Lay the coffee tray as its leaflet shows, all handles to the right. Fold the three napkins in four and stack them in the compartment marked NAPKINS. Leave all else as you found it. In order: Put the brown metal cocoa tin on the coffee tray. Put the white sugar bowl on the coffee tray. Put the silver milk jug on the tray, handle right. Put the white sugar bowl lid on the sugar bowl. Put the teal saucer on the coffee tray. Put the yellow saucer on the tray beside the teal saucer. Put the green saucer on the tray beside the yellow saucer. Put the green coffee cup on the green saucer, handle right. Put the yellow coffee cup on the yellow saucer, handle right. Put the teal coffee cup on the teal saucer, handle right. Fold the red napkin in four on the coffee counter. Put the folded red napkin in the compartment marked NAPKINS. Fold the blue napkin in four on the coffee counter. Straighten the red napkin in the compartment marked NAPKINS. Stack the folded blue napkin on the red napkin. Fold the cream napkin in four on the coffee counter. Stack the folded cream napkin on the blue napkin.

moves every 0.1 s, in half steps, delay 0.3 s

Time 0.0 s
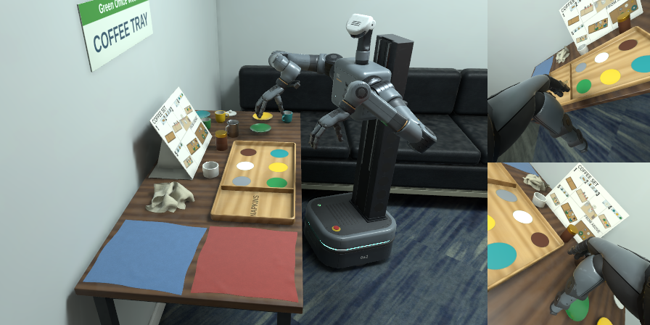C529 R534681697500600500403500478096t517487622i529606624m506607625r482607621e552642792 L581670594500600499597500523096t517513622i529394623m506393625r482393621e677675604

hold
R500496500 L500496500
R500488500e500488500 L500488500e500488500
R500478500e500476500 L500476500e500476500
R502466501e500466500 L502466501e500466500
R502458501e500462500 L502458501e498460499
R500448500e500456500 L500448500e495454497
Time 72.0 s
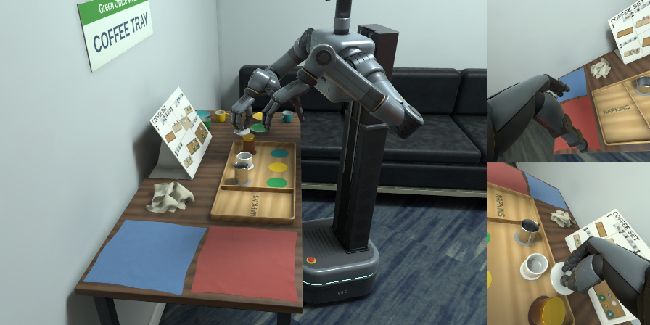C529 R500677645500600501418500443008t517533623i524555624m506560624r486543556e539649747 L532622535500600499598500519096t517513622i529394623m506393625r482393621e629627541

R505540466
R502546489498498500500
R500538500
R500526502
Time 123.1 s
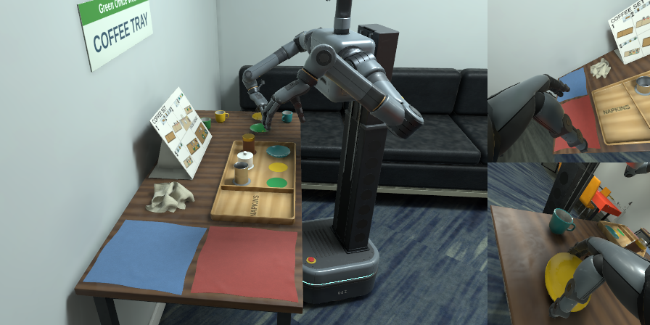C529 R529713766505600501550498413096t517484620i529601624m506606623r483599621e583617786 L532622534500600499598501519096t517513622i529394623m506393625r482393621e629627541

hold
hold
R498496502
R498488502
R498480500
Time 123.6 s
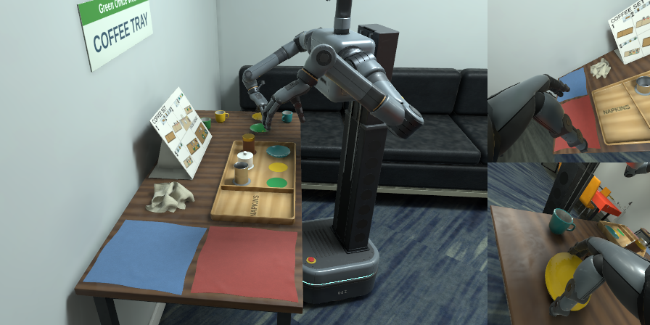C529 R529713766505600501550498413096t517485620i529601624m506605624r483600621e583617786 L532622534500600499598501519096t517513622i529394623m506393625r482393621e629627541

R500476500
R502472498
R502476498
R500486500
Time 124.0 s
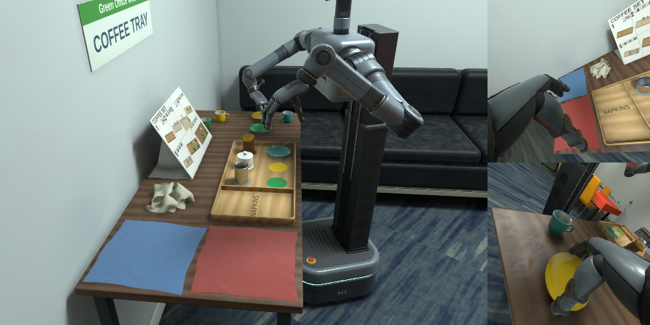C529 R529711766505600502550499413096t517485620i529601624m506602624r483600621e584615786 L532622535500600499598500519096t517513622i529394623m506393625r482393621e629627541

hold
hold
hold
R501496487
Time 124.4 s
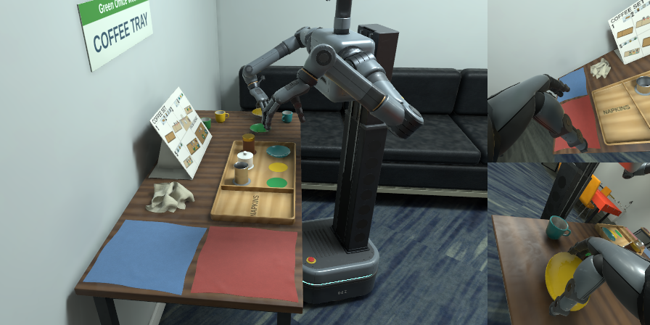C529 R529707766505600502550500413096t517485620i529601624m506602624r483600621e584611787 L532622535500600499598501519096t517513622i529394623m506393625r482393621e629627541

R502492473
R505490458t498507502i499488503m500497501
R507488447
R508486433e496488501
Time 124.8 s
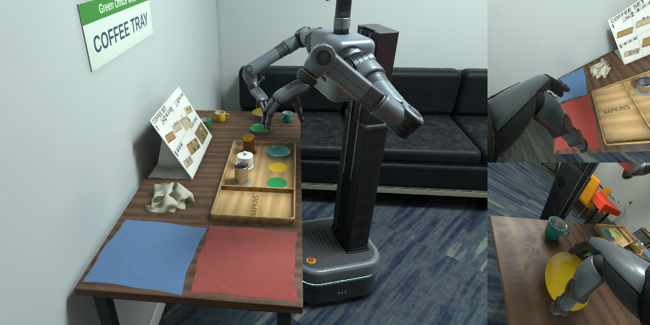C529 R529706764505600502550499413096t518485620i529601624m506602624r483600621e585611787 L532622535500600499598500519096t517513622i529394623m506393625r482393621e629627541

R510484422t500509502i500490502m500498500r500498500e494486501
R513486416
R512490414
R512494412
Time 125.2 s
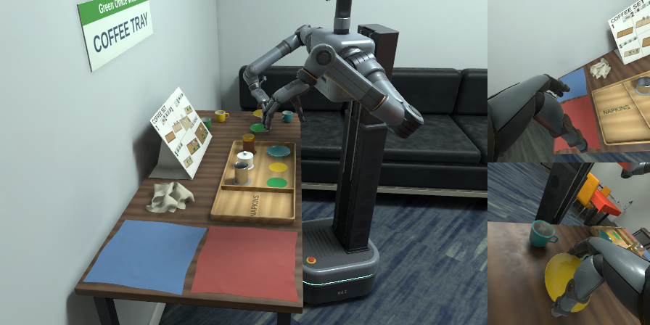C529 R531703751505600503550500413096t516484620i528600625m506602625r483599621e585609787 L532622535500600499598501519096t517513622i529394623m506393625r482393621e629627541

R514498411498502500500t500507502i499488502r500496501
R514500411
R514500411498502500500
R514500411498502500500
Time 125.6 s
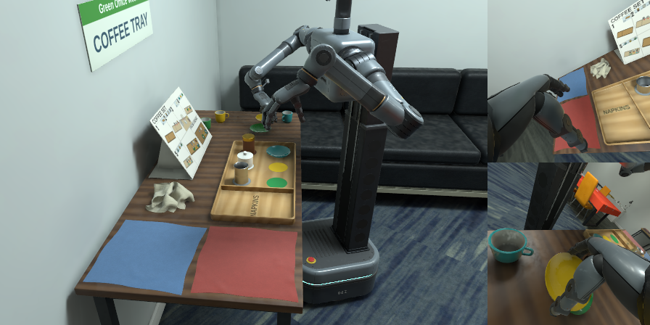C529 R534702732505600503550500413096t517485620i529601625m506603624r483600621e583610787 L532622535500600499598500519096t517513622i529394623m506393625r482393621e629627541

R514500411498502500500t501509502i500490502r500498500
R514498411498502500500
R514498411498502500500
R514500411
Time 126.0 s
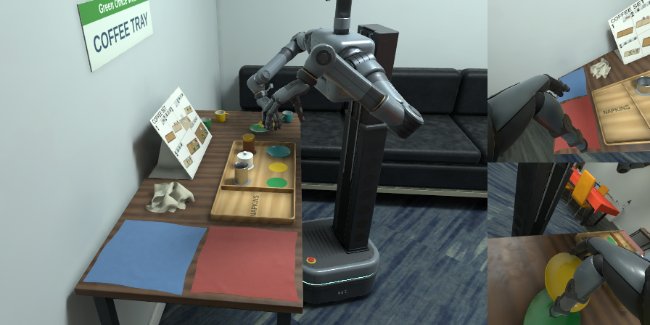C529 R537702712505600502548499412096t517484620i528600625m506602624r483599621e580618786 L532622535500600499598501519096t517513622i529394623m506393625r482393621e629627541

R514500411498502500500
R512498412
R508498412500502500500
R506500411t499507501r500497501
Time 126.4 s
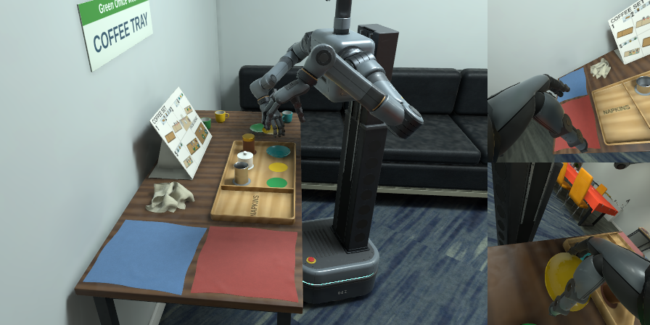C529 R540702693505600502547499412096t518485621i529601625m506602624r483599621e575630781 L532622535500600499598501519096t517513622i529394623m506393625r482393621e629627541

R504500411
R499500410
R497500411
R497498411
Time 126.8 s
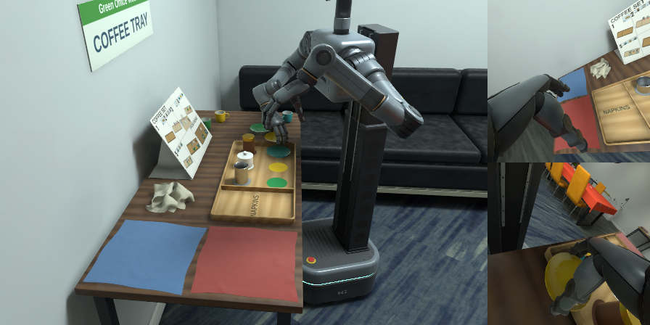C529 R542702673506600502546499411096t518485620i529601625m506602624r483599621e568645771 L532622535500600499598500519096t517513622i529394623m506393625r482393621e629627541

R496498411
R496500411e474536424
R498500413t498506501i500488502r500498500
R499500416
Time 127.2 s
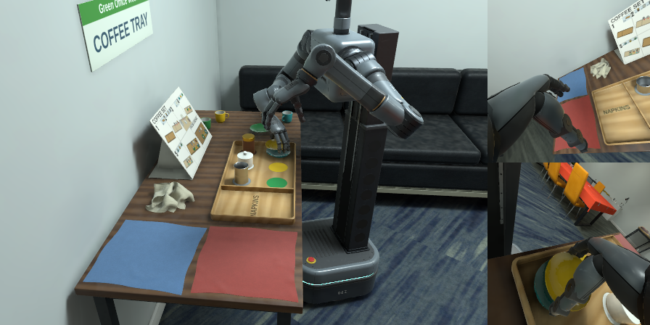C529 R541703653506600502546499411096t518485620i529601625m506602624r483599621e559656756 L532622535500600499598500519096t517513622i529394623m506393625r482393621e629627541

R496500421
R497508437
R499518455
R499524478
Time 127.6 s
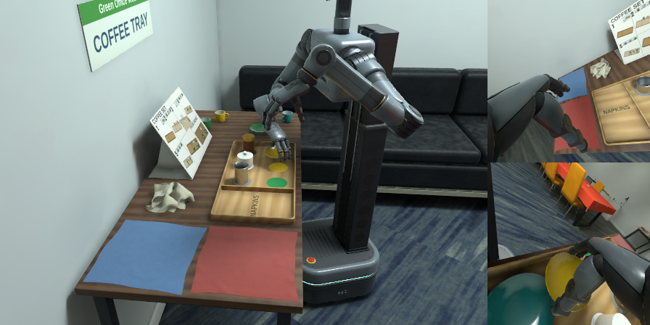C529 R540703634506600502546499411096t516485620i528600625m506602624r483600621e552662739 L532622535500600499598501519096t517513622i529394623m506393625r482393621e629627541

R501524496t501507502i500489502r500497501
R500514502
hold
hold
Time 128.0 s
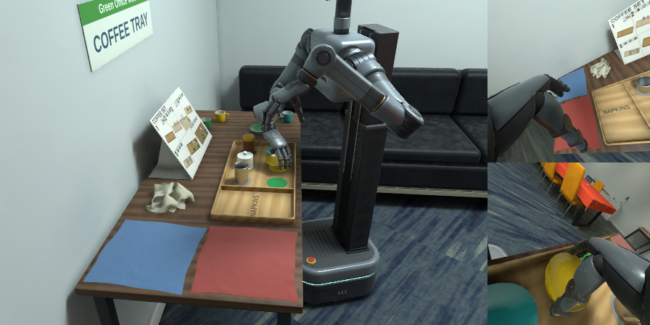C529 R540707626506600502546499411096t516485620i528600625m506602624r483600621e549664729 L532622534500600499598500519096t517513622i529394623m506393625r482393621e629627541

hold
R500500500
R500502500
R500504500
R500504500
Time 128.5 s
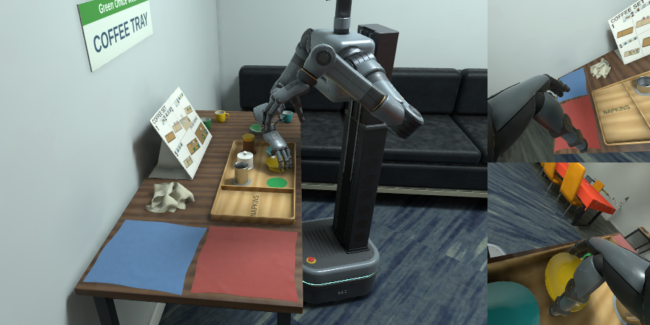C529 R540708626506600502546499411096t517484620i528600625m506602624r483599622e550664729 L532622534500600499598500519096t517513622i529394623m506393625r482393621e629627541

R500504500
R500504500
R500504500
R500504500
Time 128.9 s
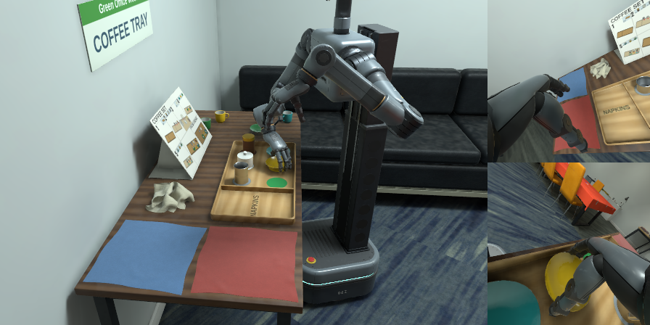C529 R540709626506600502546499411096t517485620i528600625m506602624r483599622e550664729 L532622535500600499598500519096t517513622i529394623m506393625r482393621e629627541

R500504500
R500504500t499506501i500488502r499498500
R500504502
R500504502
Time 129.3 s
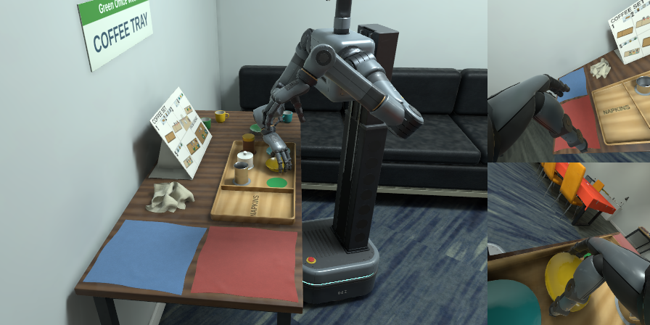C529 R540711626506600501546499411096t517485620i528600625m506602624r483599622e550664729 L532622535500600499598500519096t517513622i529394623m506393625r482393621e629627541

R500504500
R500504500
R500504500
R500506500
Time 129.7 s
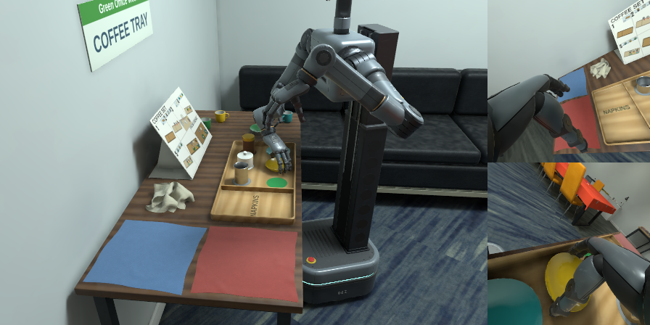C529 R540712626506600501546499411096t517484620i528600625m506602624r483599621e550664729 L532622535500600499598500519096t517513622i529394623m506393625r482393621e629627541

R500498500
hold
hold
R500500500
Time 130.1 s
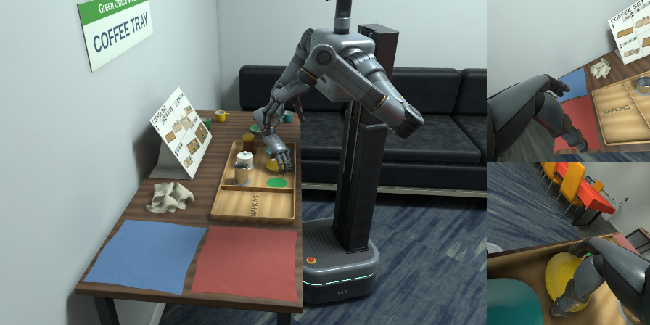C529 R540712626506600501546498411096t517484620i528600625m506602624r483599621e550664729 L532622535500600499598501519096t517513622i529394623m506393625r482393621e629627541

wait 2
Rt500505501i500492501m500499500r500498500
Rt500501500i500498500r500499500
Rt500499500i500501500m500501500r500501500
Rt500499499m500502500r500502500
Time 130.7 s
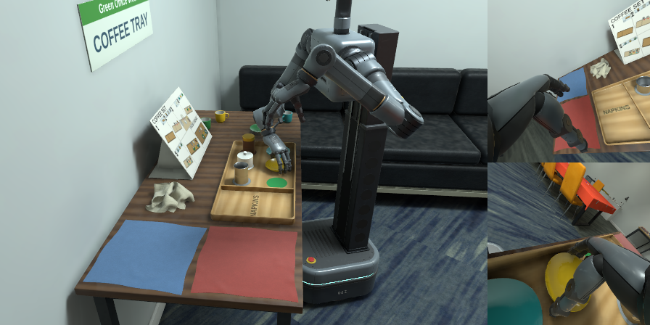C529 R540712626506600501546499411096t517484620i528600625m506602624r483599621e550664729 L532622535500600499598501519096t517513622i529394623m506393625r482393621e629627541

Rt500498499i500502501m500503500r500503500
Rt500498498i500502500m500503500r500503500
Rt500494498i501507498m500508498r499508499
Rt500493497i501512494m500511495r499513495
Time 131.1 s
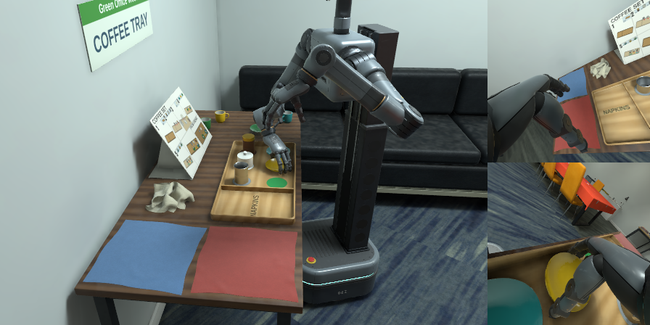C529 R540712626506600501546499411096t517482619i529602624m506603624r483600621e550664729 L532622535500600499598500519096t517513622i529394623m506393625r482393621e629627541

Rt500496499i501510495
Rt500501500i501508496
Rt500503500
Rt500503501
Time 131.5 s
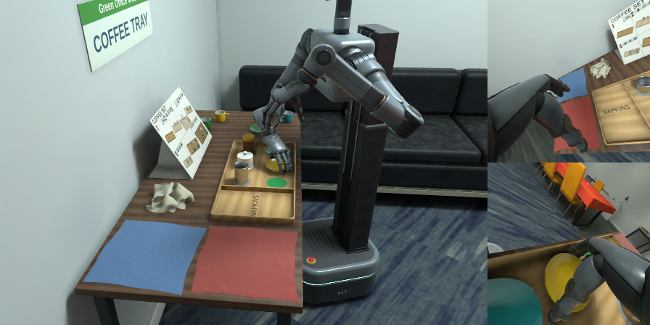C529 R540712626506600501546499411096t517476617i529609622m506611622r482609620e550664729 L532622535500600499598500519096t517513622i529394623m506393625r482393621e629627541

hold
Ri500502498
Ri500502498
R500498500
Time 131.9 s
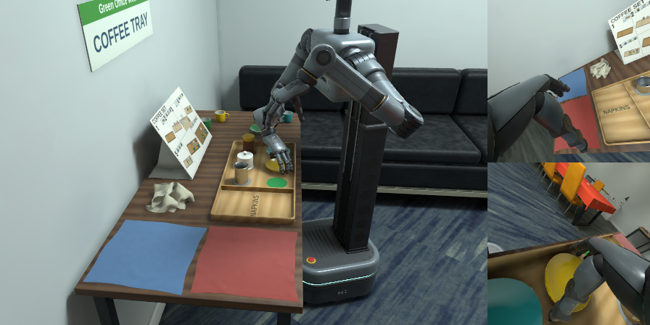C529 R540712626506600501546499411096t517479617i530615619m506616619r481615616e550664729 L532622535500600499598500519096t517513622i529394623m506393625r482393621e629627541

R500490500
R500484502
R500480502
R500480500
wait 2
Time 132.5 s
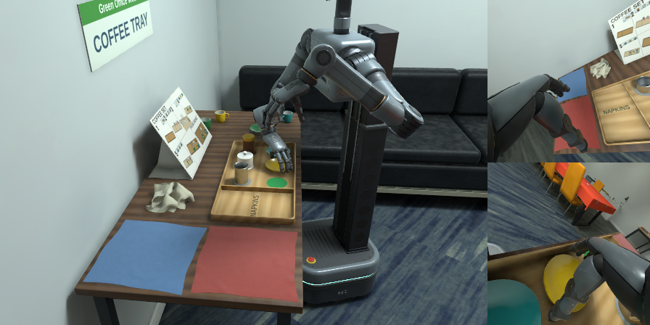C529 R540710626506600501546499411096t517479617i530613620m506616619r481615616e550664729 L532622535500600499598500519096t517513622i529394623m506393625r482393621e629627541

R498498500t500501501i500499500m500498502r500498501
R498484500t500496499i501505496m500504498r500504497
R499470504t500496498i501506495
R501468522500502500500
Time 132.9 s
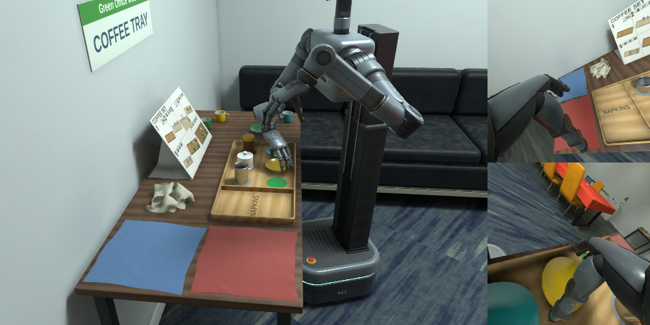C529 R540708626506600501546499411096t517479617i530613620m506616619r481615616e549664729 L532622535500600499598500519096t517513622i529394623m506393625r482393621e629627541

R501474543m500501499
R501486563500502500500
R500496578500504500500
R499500584500504500500
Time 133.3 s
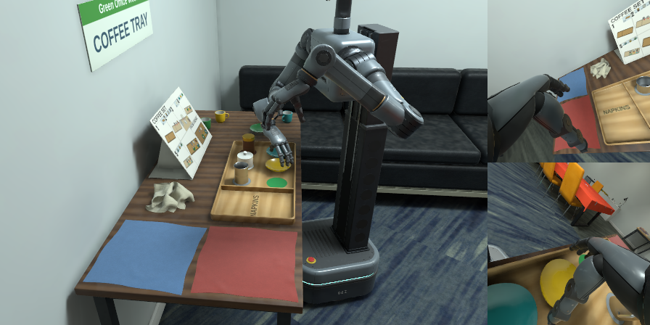C529 R540702628505600501546499411096t517476616i530617618m506619618r481619614e549663731 L532622534500600499598500519096t517513622i529394623m506393625r482393621e629627541

R501500584500504500500
R501500584500504500500e542474571
R499500584502504500500
R497500584502504500500
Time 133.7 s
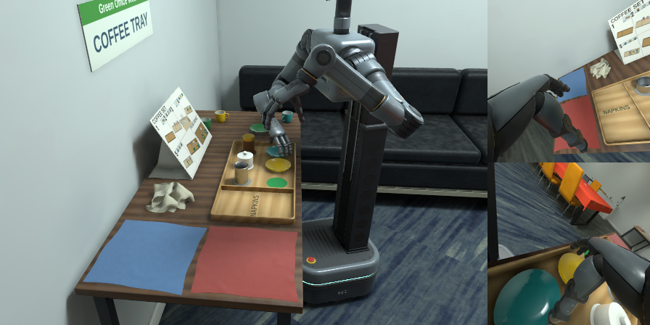C529 R540700644505600501543498410096t517476616i530618616m506619617r481619613e554660747 L532622535500600499598500519096t517513622i529394623m506393625r482393621e629627541

R497500584502504500500
R495500583500504500500
R491500584500504500500
R489500584502506500500
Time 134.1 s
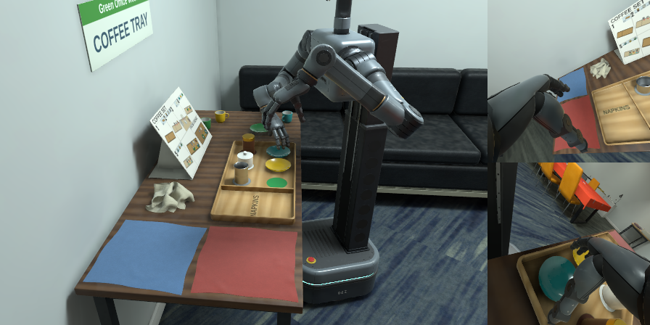C529 R539700662505600501540499409096t517476616i530618616m506619617r481619613e563652762 L532622535500600499598501519096t517513622i529394623m506393625r482393621e629627541

R485500583502508500500
R480500582502508500500e535444538
R478500580500508500500
R476500581500510500500
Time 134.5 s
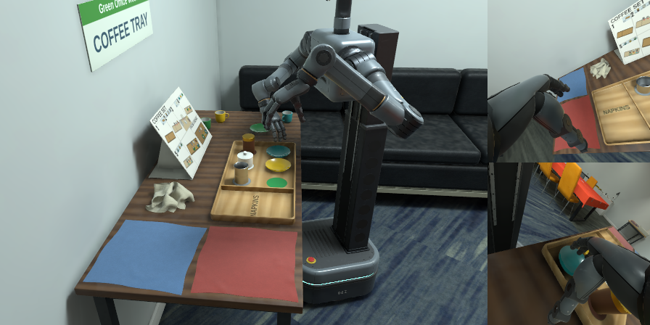C529 R538700681505600500537499407096t517476616i530618616m506619617r481619613e571639775 L532622535500600499598501519096t517513622i529394623m506393625r482393621e629627541

R474500581502510500500
R474500581502508500500
R474498579502508500500
R475500575502508500500
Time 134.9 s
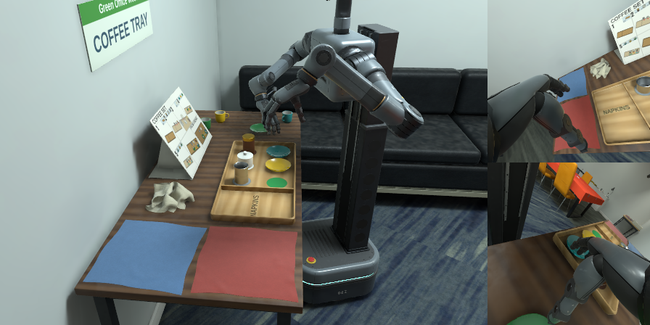C529 R533700699505600500530498405096t517476616i530618616m506619617r481619613e578626783 L532622535500600499598501519096t517513622i529394623m506393625r482393621e629627541

R478502568500508500500
R483508555500506500500
R486516542
R490522522502502500500
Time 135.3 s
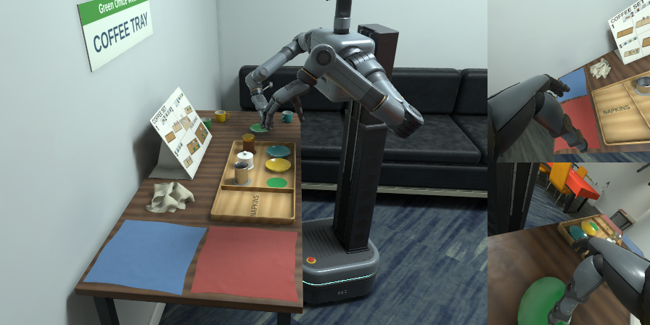C529 R527700716505600500524499403096t517476616i530618616m506619617r481619613e583618786 L532622535500600499598500519096t517513622i529394623m506393625r482393621e629627541

R494522509
R498514502
hold
hold
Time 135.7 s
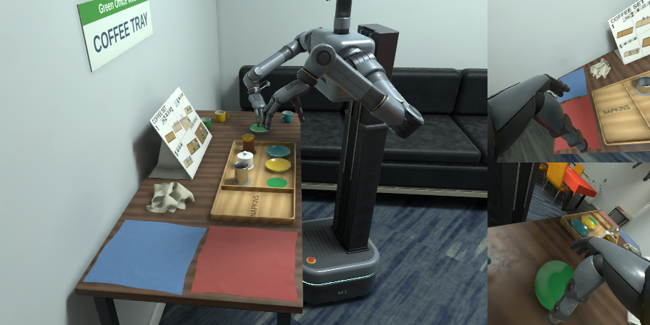C529 R524703725505600500521499402096t517476616i530618616m506619617r481619613e584618786 L532622535500600499598501519096t517513622i529394623m506393625r482393621e629627541

R500500500
R500502500
R500510502
R502520502
R504524501500500498500
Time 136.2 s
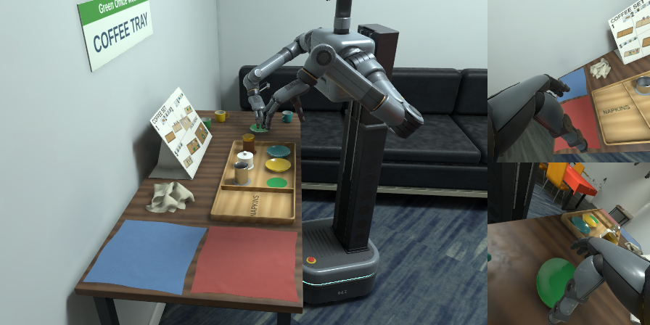C529 R524704726505600500521499402096t517476616i530618616m506619617r481619613e584619785 L532622535500600499598501519096t517513622i529394623m506393625r482393621e629627541

R503526504
R500524502
R500520500
R502512500
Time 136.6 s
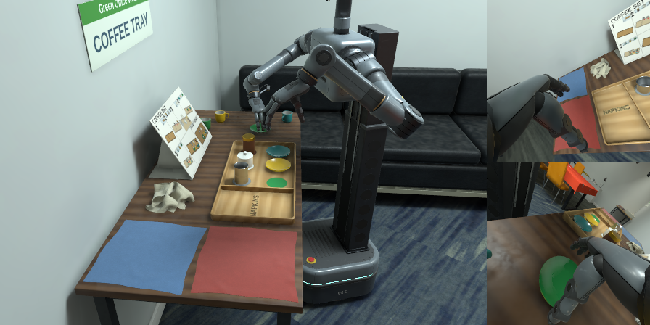C529 R525708726505600500521499402096t517476616i530618616m506619617r481619613e584621785 L532622535500600499598501519096t517513622i529394623m506393625r482393621e629627541

hold
R500500500
hold
hold
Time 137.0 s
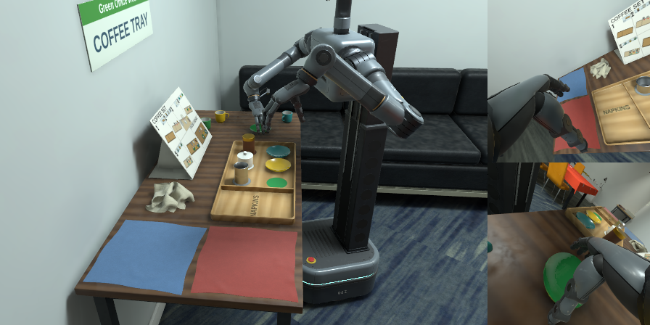C529 R525712726506600500521499402096t517476616i530618616m506619617r481619613e583624784 L532622535500600499598500519096t517513622i529394623m506393625r482393621e629627541

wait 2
R500502500
R500504500
R500504500
R500504500
R500504500
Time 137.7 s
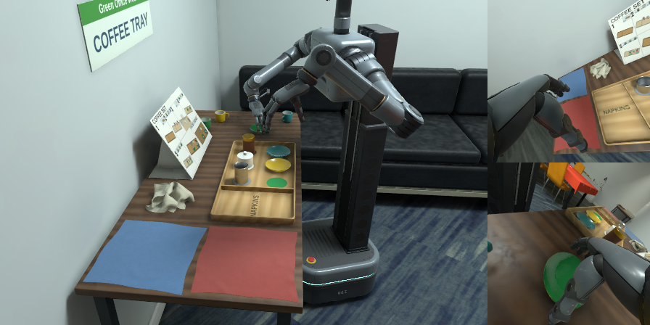C529 R525713726506600500521499402096t517476616i530618616m506619617r481619613e583624784 L532622535500600499598501519096t517513622i529394623m506393625r482393621e629627541

R500504500
R500506500
hold
R500504500
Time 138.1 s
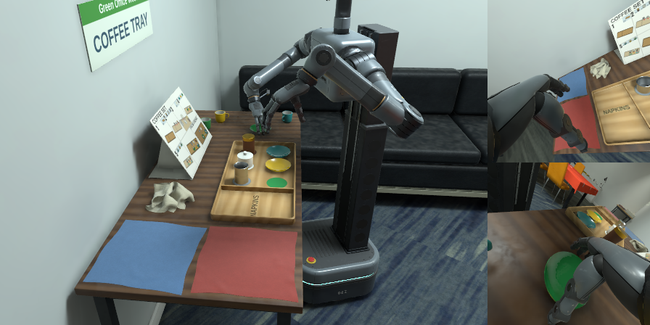C529 R525714726506600500521499402096t517476616i530618616m506619617r481619613e583625784 L532622535500600499598500519096t517513622i529394623m506393625r482393621e629627541

R500504500
R500504500
R500504500
R500506500
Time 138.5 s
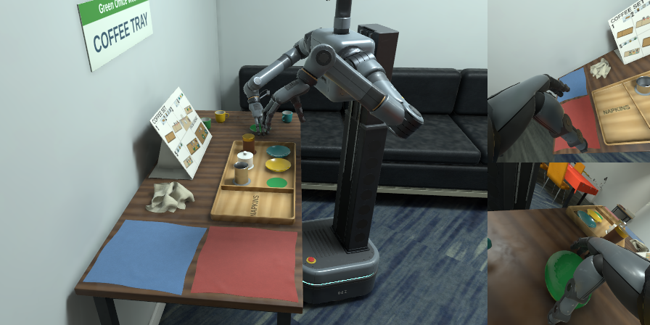C529 R525715726506600500521499402096t517476616i530618616m506619617r481619613e583626783 L532622535500600499598500519096t517513622i529394623m506393625r482393621e629627541

R500500500
Rt500498499
R500500500
Rt500497499
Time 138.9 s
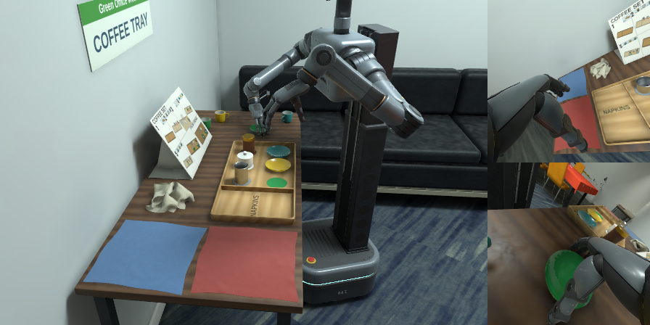C529 R525715726505600500521499402096t517476616i530618616m506619617r481619613e583626783 L532622535500600499598501519096t517513622i529394623m506393625r482393621e629627541

hold
hold
Rt500505502i499495503m500495503r500496503
R500498500t500512506i499490507m500489507r501490507
Rt500512506i499489507m500488507r501489507
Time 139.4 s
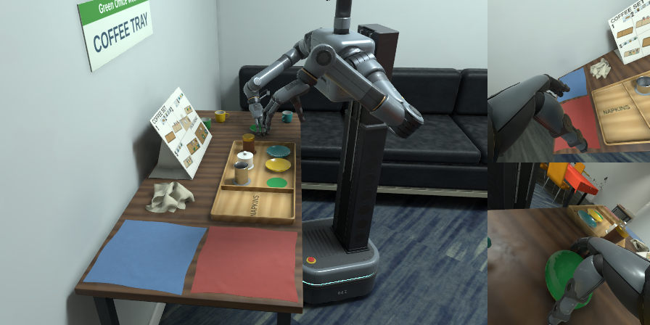C529 R525715726506600500521499402096t517473615i530618616m506619617r481619613e583626783 L532622535500600499598500519096t517513622i529394623m506393625r482393621e629627541

R500498502i499488506m500486505r501488505
Rt500491495i499492503m500485503r501494502
R501502504t500509503i500496501m500498500r500496500
Rt500515505i500497501
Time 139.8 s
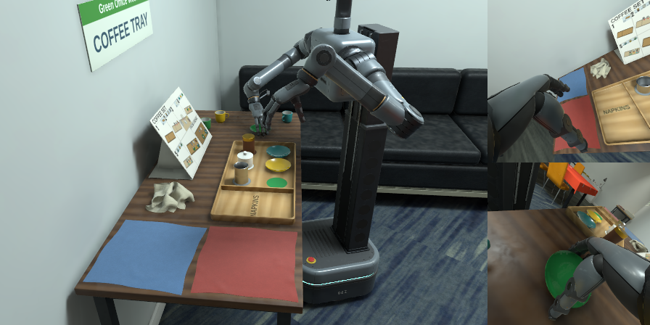C529 R525714726505600499521498402096t517482620i529610622m506615622r482609620e583626783 L532622534500600499598501519096t517513622i529394623m506393625r482393621e629627541

Rr500499500
Rt501514505
Rt502512504i500497501m500498500
hold
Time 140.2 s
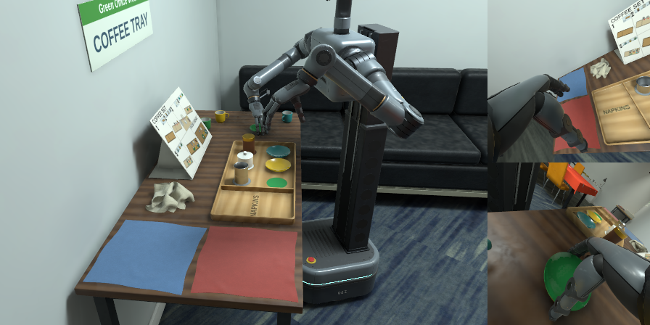C529 R525714726506600500521498402096t516482620i529606623m506610623r482604621e583625784 L532622535500600499598501519096t517513622i529394623m506393625r482393621e629627541

hold
hold
R500496500
R500488500
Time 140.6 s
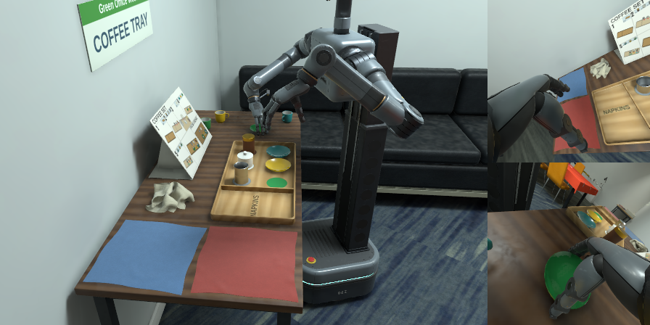C529 R525714727506600500521499402096t516483620i529608623m506610622r482604621e583625784 L532622535500600499598501519096t517513622i529394623m506393625r482393621e629627541

R500482498
R502478498
R500476500t501512504i500495502
R500478502
R500486500t501514504i500493502m500498501
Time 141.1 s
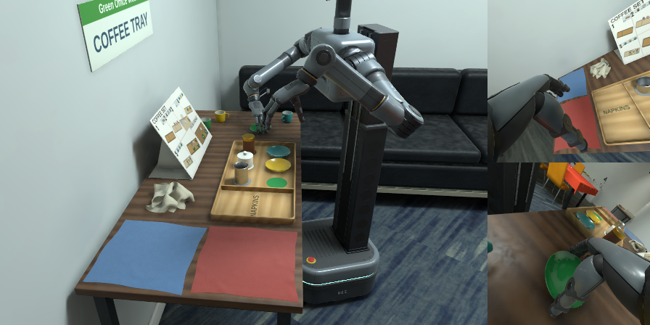C529 R525712726506600500521499402096t517484621i529608623m506609623r482603621e584624784 L532622535500600499598500519096t517513622i529394623m506393625r482393621e629627541

Ri499492503m500497501r500499500
Rt499511502i499492502m500494502r500497500
Rt499495499i500499500m500501501r500498500
Rm500497501
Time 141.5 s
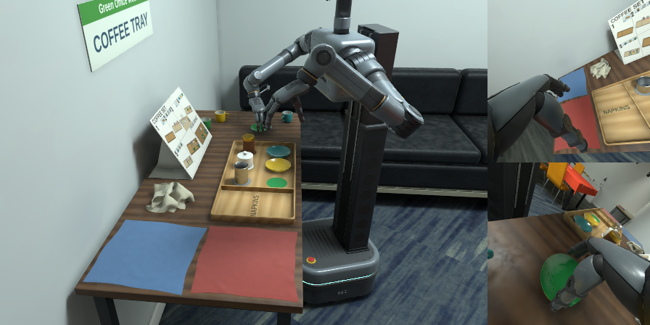C529 R525707726505600500521499402095t517494624i529603624m506609623r482603621e584621785 L532622535500600499598501519096t517513622i529394623m506393625r482393621e629627541

Rm500496500
Rt500495498i500503499m500497500r500502500
Rt500492497i501508497m500506499r499508499
Rt500486494i501513494m500512496r499513496
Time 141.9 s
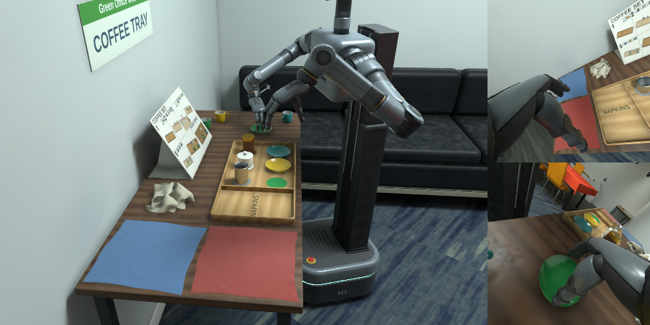C529 R525707726506600500521499402091t517495624i528599625m506606624r483601621e584621785 L532622535500600499598500519096t517513622i529394623m506393625r482393621e629627541

Rt500485493i502515492m500514493r499514493
hold
Rm500505497
Rt500498499
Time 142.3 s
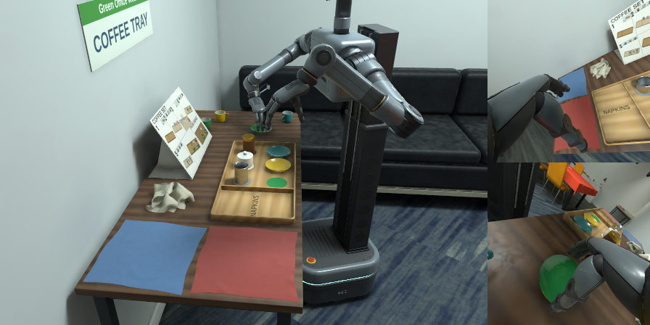C529 R525707726506600500521499402096t517486621i529607622m506609623r482609620e584621785 L532622535500600499598500519096t517513622i529394623m506393625r482393621e629627541

hold
hold
R504506499
R505512497
R505516497
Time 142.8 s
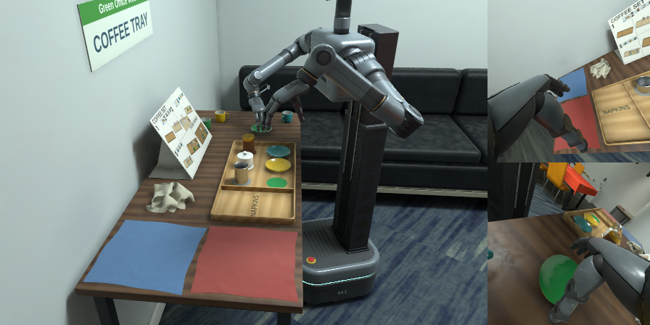C529 R525707726506600500521499402096t517477616i530618616m506618618r481618614e584621785 L532622535500600499598500519096t517513622i529394623m506393625r482393621e629627541

R504518497
R502518498
R500514500
R500508500
